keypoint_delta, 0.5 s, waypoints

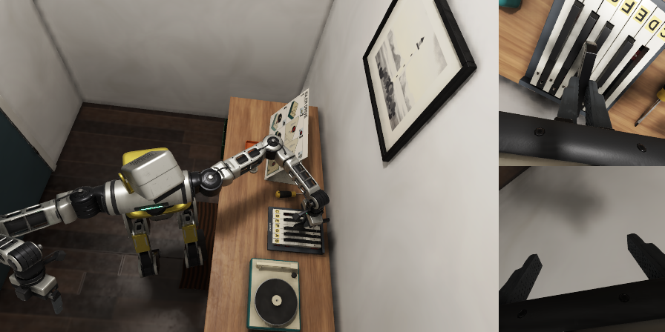R -505 1089 135, -6 91 -42, 95 -9 -31, 110. L 391 1271 493, 2 100 -7, -24 7 97, 10. Base. Camera 1404, 10 85 51, 99 -11 0

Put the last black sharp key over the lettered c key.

R501500499500499501500500501 L479531562503498507487502525 B500500500
